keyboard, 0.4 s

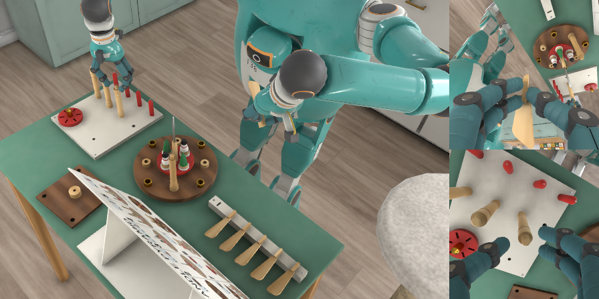R -272 847 987, 6 100 -2, 96 -6 -26, 32, tips 0 -25 145, 12 24 146, -12 24 146. L 106 639 658, -14 86 49, -96 0 -27, 1, tips 0 10 145, 12 -8 146, -12 -8 147. Base. Camera 976, 3 75 66, 100 -4 0

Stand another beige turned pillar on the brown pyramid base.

R> f18 x24 thumb 0 13 0 index 0 -11 0 middle 0 -11 0 L> x1
